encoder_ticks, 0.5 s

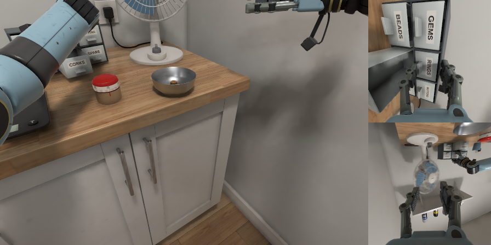R joints 55 0 53 76 -69 -70, 730 -37 1082, 41 90 -12, -91 41 0, 50. L joints 45 11 64 -45 -61 -34, 717 511 983, 55 76 -36, 22 29 93, 53. Torso joints 434. Camera 160 17 1126, 79 16 -59, 20 -98 0
2674,2051,2654,2917,1264,1249,50,2555,2172,2772,1532,1355,1660,53,434

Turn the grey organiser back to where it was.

2674,2051,2654,2918,1263,1248,50,2742,2158,2422,1384,1343,1873,43,434
